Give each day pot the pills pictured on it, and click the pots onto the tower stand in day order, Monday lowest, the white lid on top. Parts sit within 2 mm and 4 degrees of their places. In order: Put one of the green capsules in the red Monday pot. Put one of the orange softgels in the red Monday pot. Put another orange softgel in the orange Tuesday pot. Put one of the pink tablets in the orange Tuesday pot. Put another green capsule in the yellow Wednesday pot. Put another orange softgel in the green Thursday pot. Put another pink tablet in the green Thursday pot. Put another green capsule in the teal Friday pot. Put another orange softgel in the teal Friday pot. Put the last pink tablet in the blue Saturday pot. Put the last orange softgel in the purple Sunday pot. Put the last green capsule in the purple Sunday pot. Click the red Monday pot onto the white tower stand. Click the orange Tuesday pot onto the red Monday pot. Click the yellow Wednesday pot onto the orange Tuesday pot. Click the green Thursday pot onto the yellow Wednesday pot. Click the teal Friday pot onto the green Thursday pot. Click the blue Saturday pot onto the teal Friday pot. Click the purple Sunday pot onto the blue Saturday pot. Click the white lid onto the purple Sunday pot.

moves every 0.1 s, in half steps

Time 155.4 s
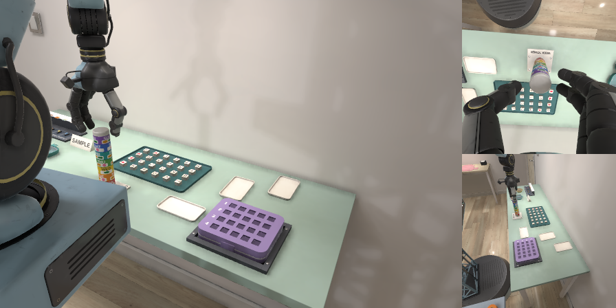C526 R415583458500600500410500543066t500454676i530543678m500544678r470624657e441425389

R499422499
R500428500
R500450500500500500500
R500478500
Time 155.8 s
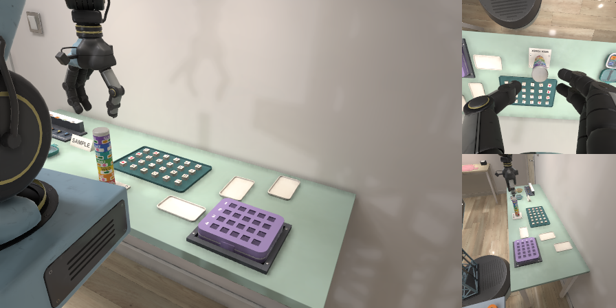C526 R414569458500600500410500543066t500454676i530543678m500544678r470624657e441419379

hold
R503500500
R501500501
hold
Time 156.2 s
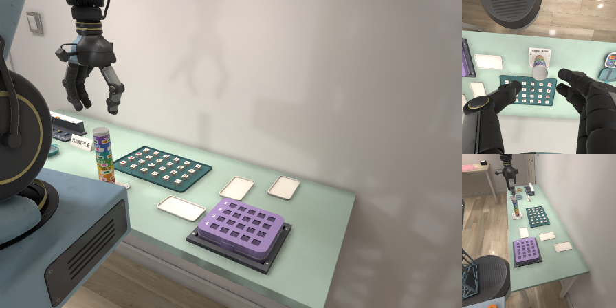C526 R415568459500600500410500543066t500454676i530543678m500544678r470624657e441419378

hold
hold
R501500499
hold
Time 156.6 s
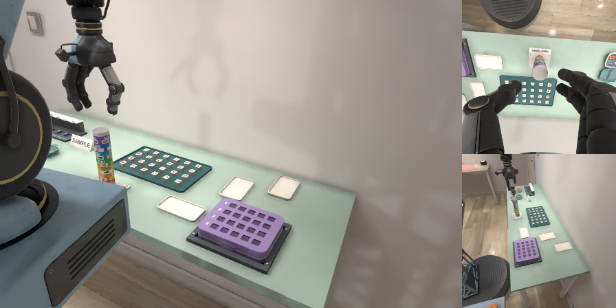C526 R414568458500600500410500543066t500454676i530543678m500544678r470624657e441419378

hold
hold
hold
hold
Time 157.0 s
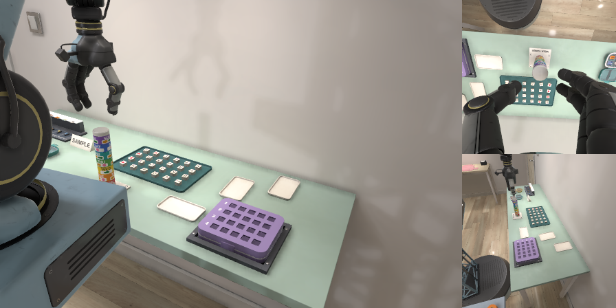C526 R415568458500600500410500543066t500454676i530543678m500544678r470624657e441419378

done
